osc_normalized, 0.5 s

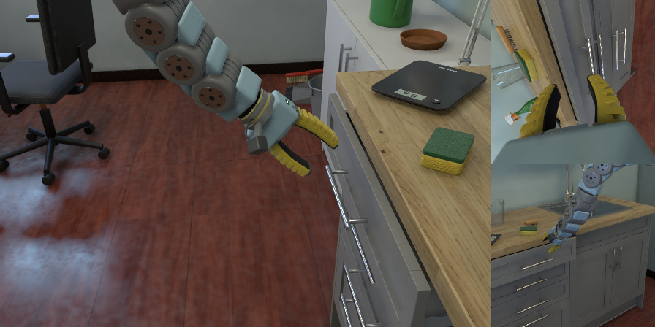R 461 -518 149, 0 -75 -66, -4 66 -75, 51. Base. Camera -261 -378 601, 84 -1 -54, -3 -100 -3

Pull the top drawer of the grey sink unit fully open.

[-0.004, -0.001, -0.311, 0.000, 0.000, 0.000, -0.10, 0.000, 0.000, 0.000]
